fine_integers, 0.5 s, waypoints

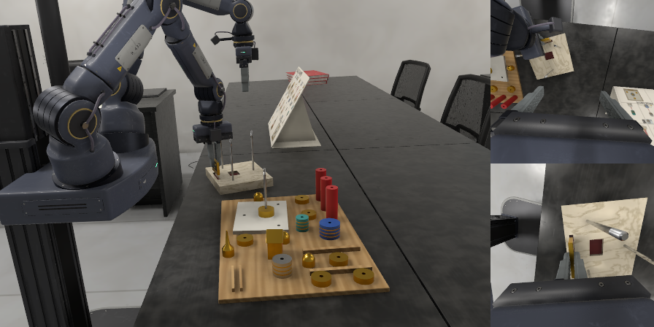R 340 139 72, 0 0 -100, 95 32 0, 7. L 444 269 285, 0 0 -100, 0 100 0, 110. Base. Camera 481 -1149 483, -4 95 -31, 100 2 -6
34034,13943,7216,18295,25490,-21,691,44352,26928,28451,1,-31396,6,11000,0,0,0

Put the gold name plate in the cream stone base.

34065,14164,5623,18294,25489,-19,458,44355,26919,28448,1,-31407,-10,11000,1,-8,-4
